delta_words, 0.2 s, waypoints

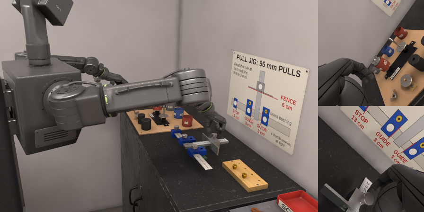R 234 468 1016, 0 100 -1, 95 1 30, 12, tips 12 22 104, 13 55 105, 5 38 58, -8 35 52, -18 34 47. L -196 400 1389, 19 94 28, -94 26 -23, 53, tips 12 -6 104, 20 -72 105, 5 -72 106, -8 -34 56, -18 -33 50. Base. Camera 561, 1 33 95, 100 -2 0

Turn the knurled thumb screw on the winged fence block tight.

R right 0 open 4t497498499i503502500m500500499r500500500l500500500 L right 0t500500500i500500500m500500500l500500500 B500500500
